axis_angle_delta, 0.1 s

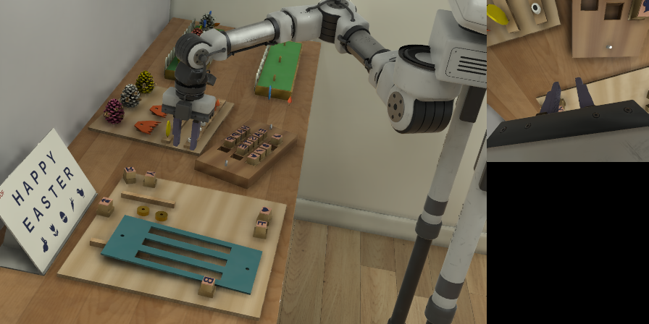R 721 -95 887, -1 0 -100, -99 12 1, 30. Base. Camera 466 1363 1661, 7 -88 -48, -98 -15 13

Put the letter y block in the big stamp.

position: 3.2 5.0 -0.1; rotation: 0.07 -0.08 0.99 4.3
base: 0.0 0.0 0.0
